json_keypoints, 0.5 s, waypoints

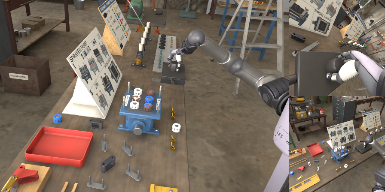R 376 -502 165, 1 0 -100, 32 -95 0, 39, tips 13 14 105, 20 66 105, 5 66 105, -8 36 47. Base. Camera 805 552 677, -23 -82 -52, -97 22 8
{"arm": {"points": [375.5, -501.9, 284.8, 366.9, -473.7, 164.8, 385.5, -529.7, 164.8], "thumb": [13.0, 14.1, 104.5], "index": [19.8, 65.8, 105.4], "middle": [5.2, 65.5, 105.1], "ring": [-8.1, 35.6, 47.3]}, "base": [0.0, 0.0, 0.000]}

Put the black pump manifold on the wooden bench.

{"arm": {"points": [374.5, -501.5, 227.2, 368.1, -480.2, 107.2, 382.1, -522.5, 107.3], "thumb": [14.4, 35.6, 99.4], "index": [18.7, 53.9, 103.6], "middle": [5.0, 54.5, 102.2], "ring": [-8.1, 34.9, 48.1]}}
